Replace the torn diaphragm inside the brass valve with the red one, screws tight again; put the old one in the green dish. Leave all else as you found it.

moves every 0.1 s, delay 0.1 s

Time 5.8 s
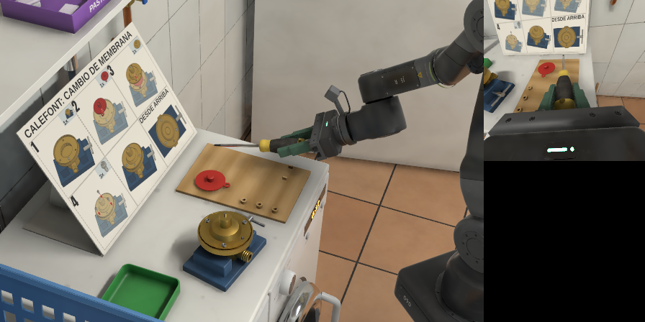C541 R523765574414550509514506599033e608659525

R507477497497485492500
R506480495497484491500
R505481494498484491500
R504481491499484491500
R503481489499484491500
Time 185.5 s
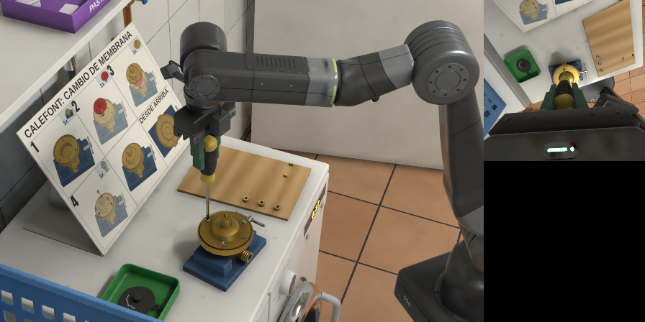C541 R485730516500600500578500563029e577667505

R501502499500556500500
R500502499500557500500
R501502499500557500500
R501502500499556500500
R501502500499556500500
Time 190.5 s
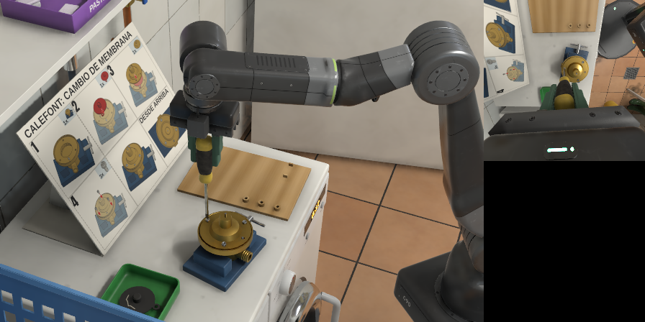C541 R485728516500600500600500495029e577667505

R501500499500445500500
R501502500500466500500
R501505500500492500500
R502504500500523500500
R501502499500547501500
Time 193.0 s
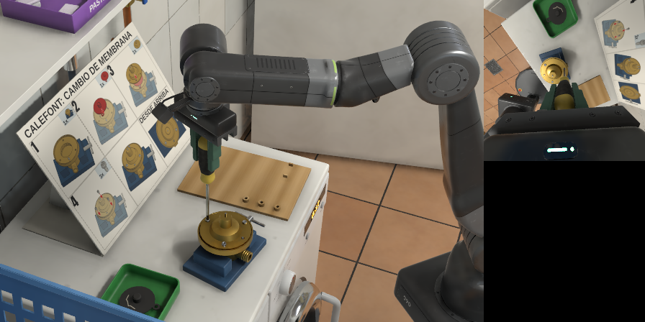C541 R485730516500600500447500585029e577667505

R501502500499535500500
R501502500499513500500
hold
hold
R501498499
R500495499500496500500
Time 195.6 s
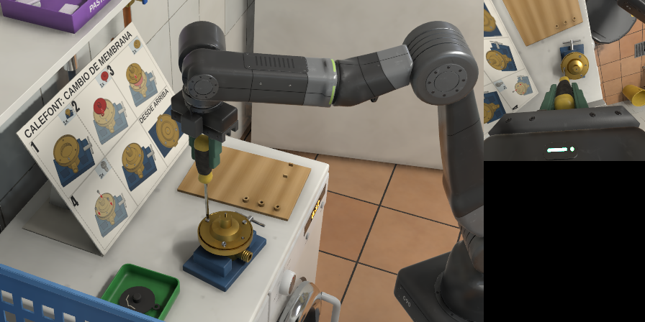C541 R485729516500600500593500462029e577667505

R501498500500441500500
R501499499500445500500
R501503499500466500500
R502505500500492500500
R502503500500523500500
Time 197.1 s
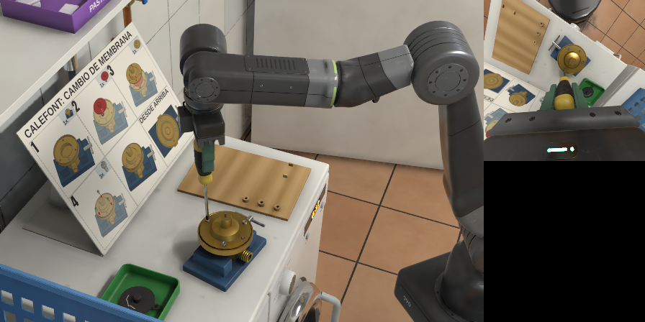C541 R485730516500600501501501400029e577667505

R501502499499561500500
R501502499500560500500
R501502499500560500500
R501502500499560501500
R501502500499560501500
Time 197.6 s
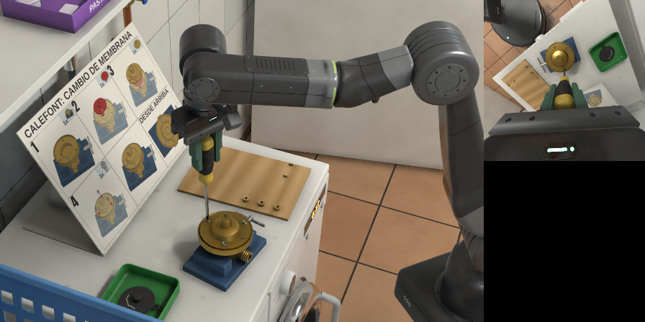C541 R485730516500600501410500456029e577667505

R500502499500560500500
R500502499500560500500
R501502499500560501500
R501502500500561501500
R501502500499561500500
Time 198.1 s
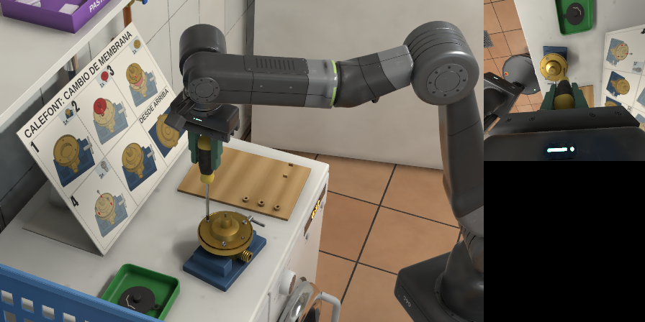C541 R485730516500600500421500562029e577667505

R501502500499556500500
R501502499500535500500
R501502499500513500500
hold
hold
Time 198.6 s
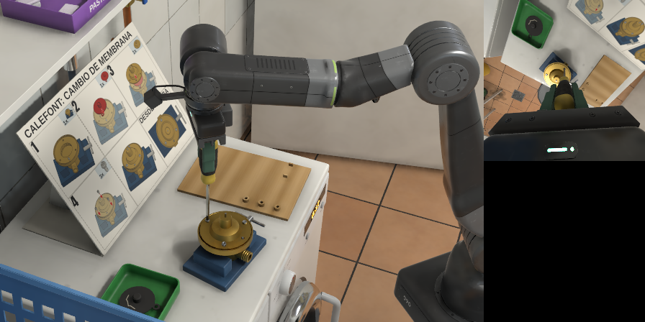C541 R485730516500600500475500597029e577667505

R501498499
R501495499500496500500
R501494499500476500500
R501497500500453500500
R501499500500443500500
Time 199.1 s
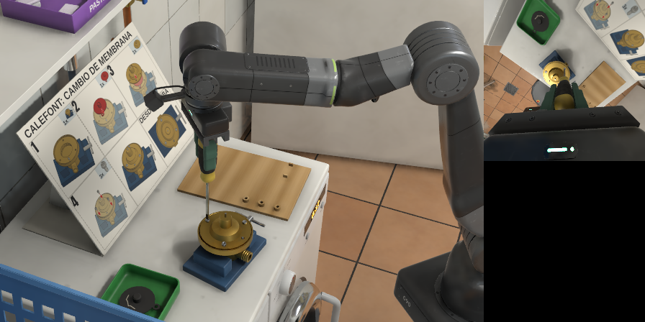C541 R485729516500600500442500581029e577667505

R502499500499441500500
R502499499499441500500
R502499500500441500500
R501499500500441500500
R501499500500441500500
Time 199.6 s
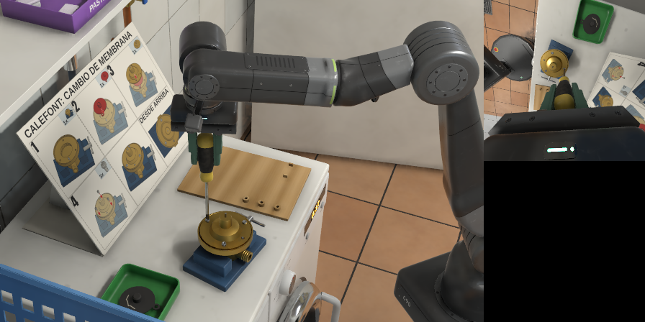C541 R485729516500600500401500484029e577667505

R502499500500440500500
R502499500500440500500
R502498500500441500500
R501499500500441500500
R501499500500441500500
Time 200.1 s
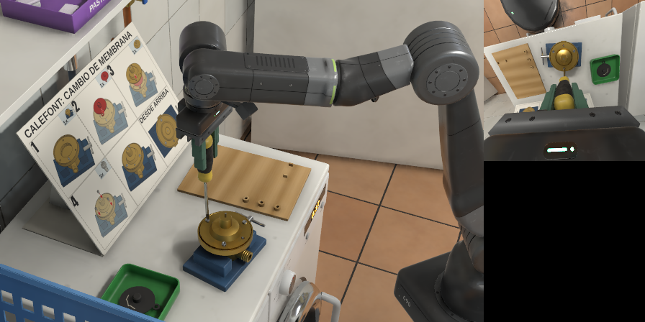C541 R485729516500600500483500401029e577667505

R501499500500441500500
R502499500500441500500
R502499500500440500500
R501499500500440500500
R501499500500441500500
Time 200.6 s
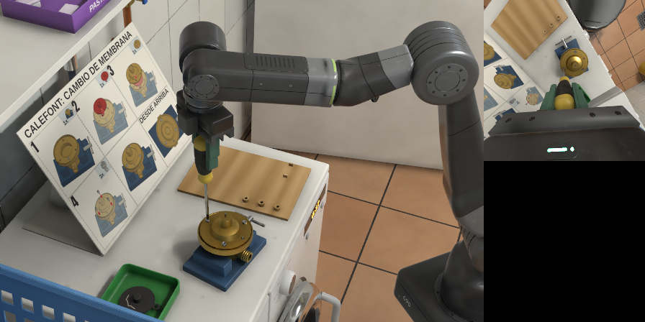C541 R485729516500600500575500434029e577667505

R501499499500441500500
R502498499500441500500
R501499500500441501500
R501500500500445501500
R501502500500465500500
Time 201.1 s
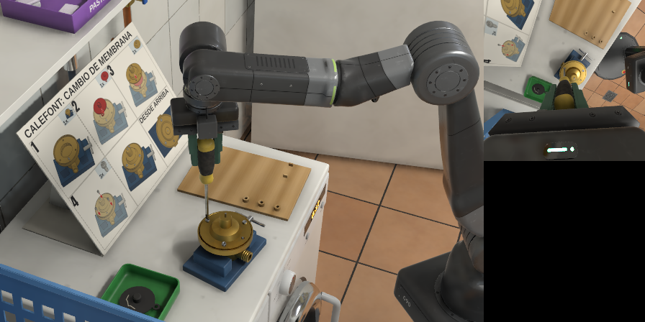C541 R485729516500600500593500536029e577667505

R502504500500492500500
R502504500500523500500
R501502499500547500500
R501502499500558500500
R501502499500560500500
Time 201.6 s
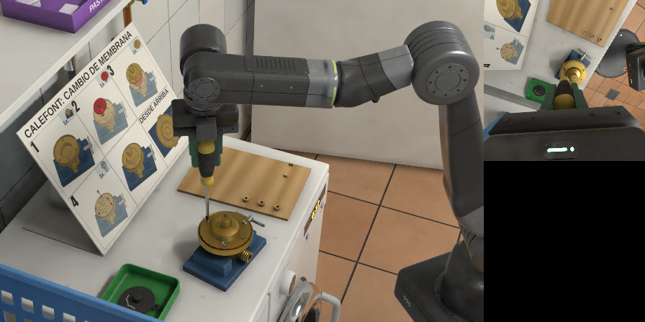C541 R485730516500600501599500490029e577667505

R501502499500560500500
R501502499499560500500
R501502500499560501500
R501502499500560500500
R501502499500561500500
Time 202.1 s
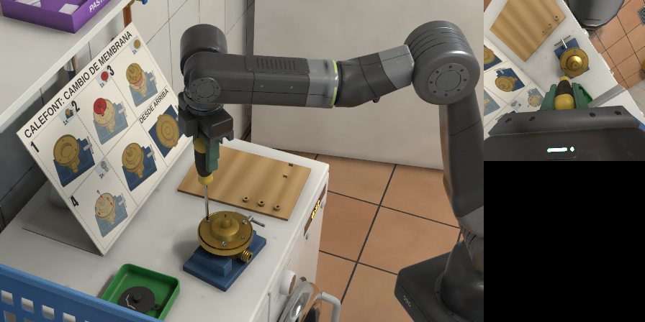C541 R485730516500600501534500406029e577667505

R501502499500561500500
R501502500499560501500
R501502500499560500500
R501502499499560500500
R501502499500560500500
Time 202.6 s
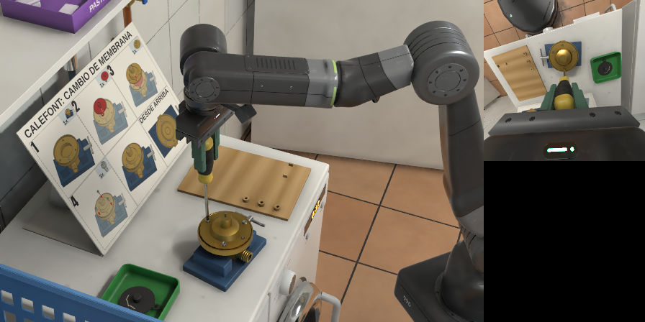C541 R485730516500600500430500429029e577667505

R501502499500561500500
R501502499500561500500
R501502499500560500500
R501502500499560500500
R501502500499560501500
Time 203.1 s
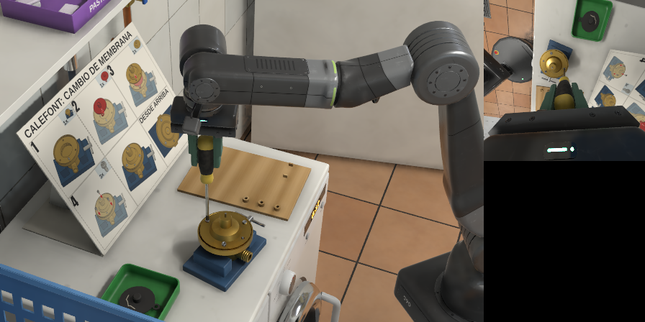C541 R485730516500600500405500532029e577667505

R501502499500560500500
R501502499500561500500
R501502499500557500500
R501502499500535500500
R501502499500513500500
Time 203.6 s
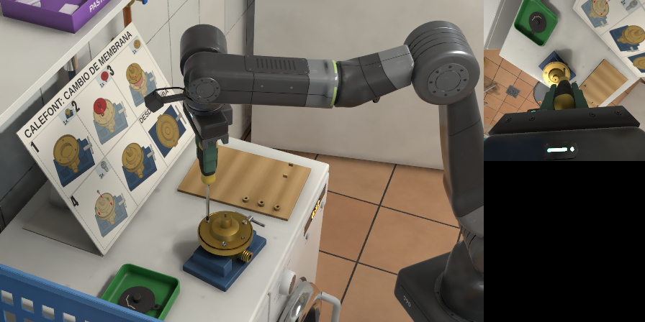C541 R485730516500600500473500596029e577667505

hold
hold
R501498500
R501495500499496500500
R501495500499475500500
R501497499500453500500
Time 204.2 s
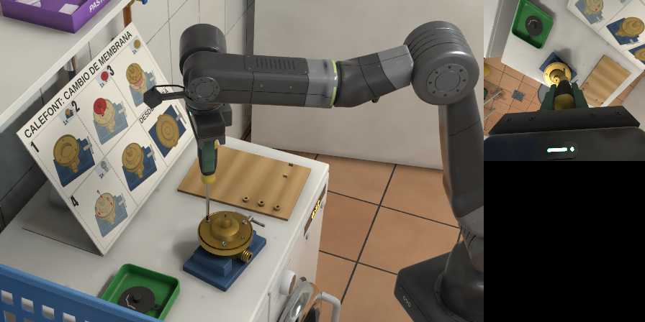C541 R485729516500600500460500592029e577667506

R501498499500443500500
R501499500500441500500
R502499500500441500500
R502499500500441500500
R502499499500441500500
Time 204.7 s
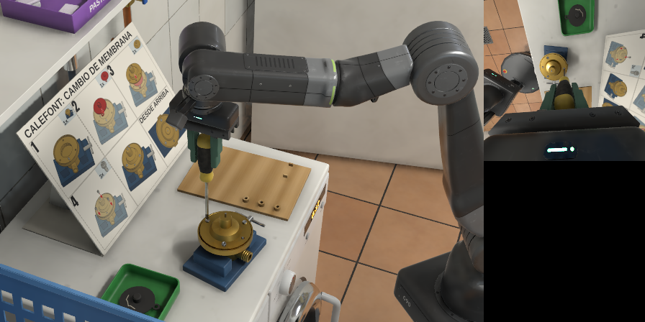C541 R485729516500600500400500506029e577667505

R502499500500441500500
R502499500500441500500
R501498500500440500500
R501498500500440500500
R502499500500441500500
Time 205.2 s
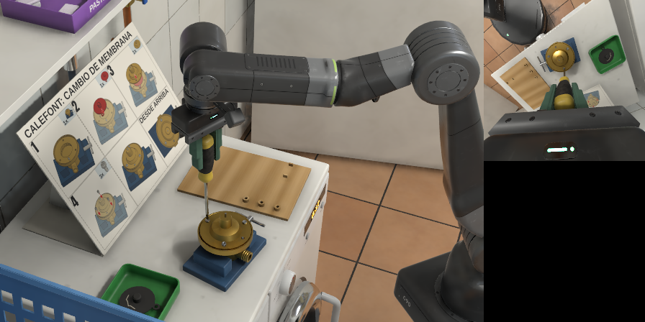C541 R485729516500600500442500418029e577667505

R502499500500441500500
R501499500500441500500
R501499500500441500500
R501499500500441500500
R502499500500440500500
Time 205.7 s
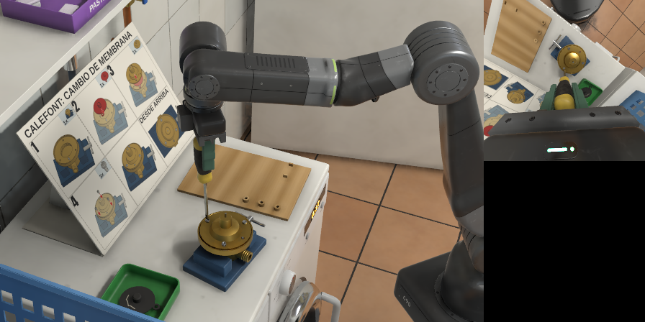C541 R485729516500600500548500412029e577667505

R502499500500440500500
R501499500500441500500
R501499500500441500500
R501499500500441500500
R501499500500445501500
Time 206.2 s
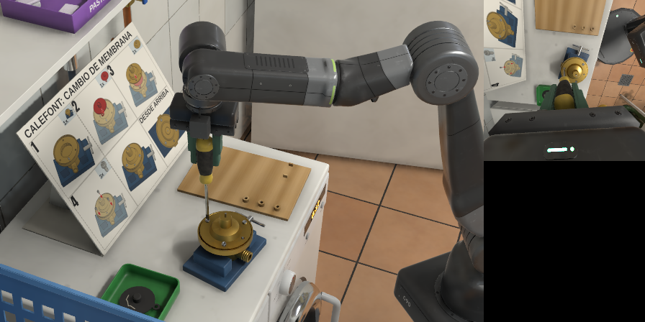C541 R485729516500600500600499506029e577667505

R501502500500465501500
R502505500500492500500
R502504499500523500500
R501502499500547500500
R501502499500558500500
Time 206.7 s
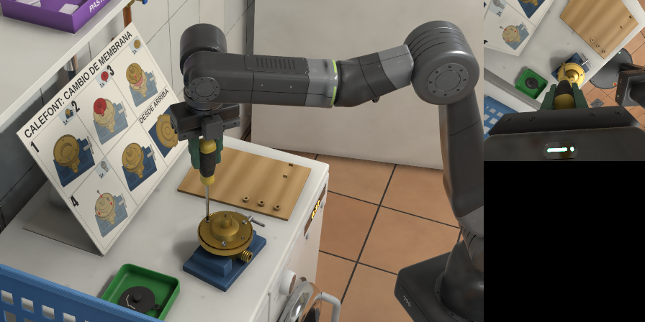C541 R485730516500600500597500522029e577667505

R501502499500560500500
R501502499500560500500
R501502499500560500500
R501502499499560500500
R501502499499560501500
